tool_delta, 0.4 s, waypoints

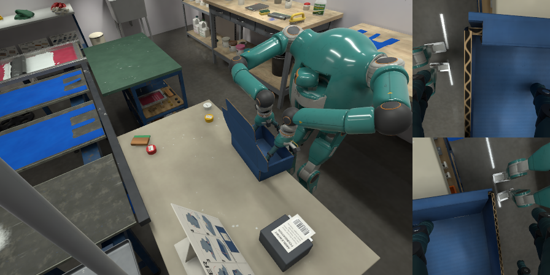R 206 767 802, 8 98 19, 94 -14 30, 126, tips 0 -74 146, 12 74 146, -12 74 147. L 258 807 680, -7 100 1, -92 -6 -39, 126, tips 0 76 145, 12 -75 147, -12 -75 146. Base. Camera 817, -6 69 72, 100 9 0

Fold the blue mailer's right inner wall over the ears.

R502497503499500501499t500502501i500500500m500501500 L503494518512501500492t500482506i500500500m500500500 B500500500
